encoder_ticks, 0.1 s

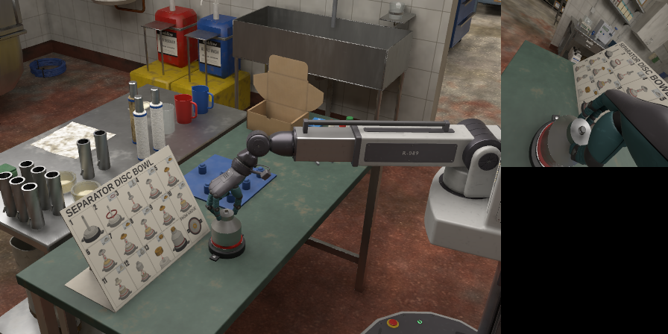R joints -24 91 145 17 -57 -28, 684 350 125, 0 0 -100, 68 73 0, 37, tips 15 16 122, 24 68 123, 6 67 122, -8 29 64, -16 31 56. Torso joints 678. Base. Camera 96 1568 1077, 33 -80 -51, -92 -39 1
1773,3079,145,2238,1402,1731,37,15,16,122,24,68,123,6,67,122,-8,29,64,-16,31,56,678,0,0,2048

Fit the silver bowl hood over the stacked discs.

1775,3076,146,2238,1406,1728,22,13,35,118,23,59,121,6,61,119,-8,29,63,-16,31,57,678,0,0,2048
